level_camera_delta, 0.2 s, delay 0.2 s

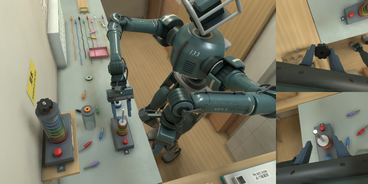R -7 707 489, 16 80 -58, -96 0 -27, 54. L 121 599 296, -14 98 -14, 27 17 95, 35. Base. Camera 856, 7 74 66, 100 -9 0

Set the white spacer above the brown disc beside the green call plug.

R503519486499500500500 L500500500500500500465 B500500500
